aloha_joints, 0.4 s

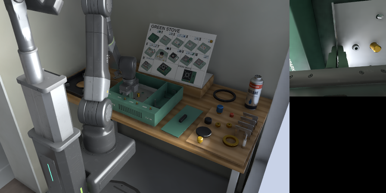R joints -20 26 120 1 33 -70, 369 44 31, 0 1 -100, 100 -2 0, 2. Torso joints 374. Base. Camera -581 -654 829, 71 45 -55, 53 -85 -1
[-0.343, 0.456, 2.092, 0.022, 0.584, -1.223, 0.02, 0.374, 0.000, 0.000, 0.000]

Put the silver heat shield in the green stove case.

[-0.338, 0.457, 2.089, 0.034, 0.583, -1.239, 0.15, 0.374, 0.000, 0.000, 0.000]
